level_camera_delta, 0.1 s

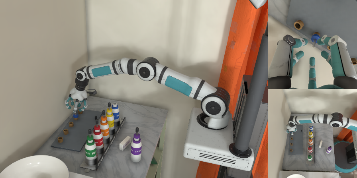R -327 895 1441, -26 96 12, -53 -4 -85, 52, tips 0 -34 147, 32 -10 146, 20 28 147, -20 27 146, -32 -10 146. Base. Camera 995, 2 46 89, 100 -4 0

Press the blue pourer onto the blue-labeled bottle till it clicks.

R499518500500500500496t500504500i497500500m498498500r502498500l503501500 B500500500
